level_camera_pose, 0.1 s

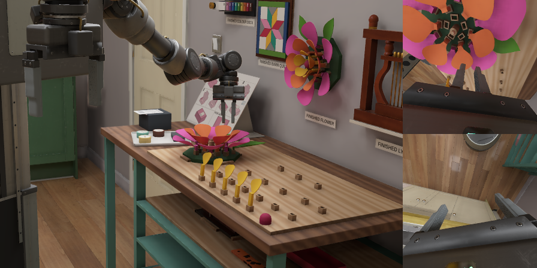R -206 171 908, 0 100 0, 59 0 81, 110. L 106 433 2043, 1 96 -29, 100 -2 -4, 22. Base. Camera 1432, 1 23 97, 100 -2 0
R449543477500600500559500581110 L526608761501596471600498496022 B500500500

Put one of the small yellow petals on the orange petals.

L532609754506595470599498514022
